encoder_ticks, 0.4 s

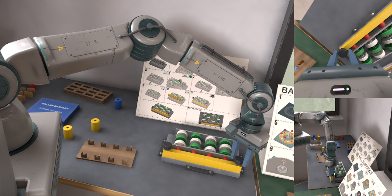R joints 68 79 -53 59 59 66 126, 56 -669 73, 0 0 -100, 89 46 0, 34. Torso joints 600. Base. Camera -526 -219 648, 85 -20 -50, -19 -98 7
2822,2944,1446,2720,2720,2797,3478,34,600,0,0,2048

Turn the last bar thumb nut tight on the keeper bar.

2821,2945,1444,2723,2723,2797,3523,38,599,0,0,2048
